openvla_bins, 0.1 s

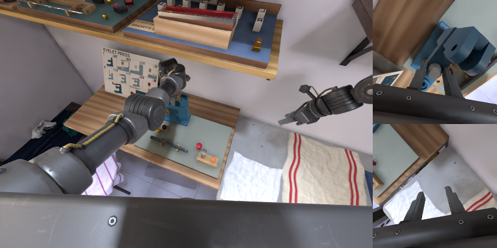R 442 -22 664, -23 26 94, 78 -52 34, 44. L -74 -130 823, 1 54 84, 11 83 -54, 34. Base. Head 2 57. Camera 1600, 0 -54 -84

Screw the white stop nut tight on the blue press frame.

128 128 128 128 128 128 101 128 128 128 128 128 128 79 128 128 128 128 128
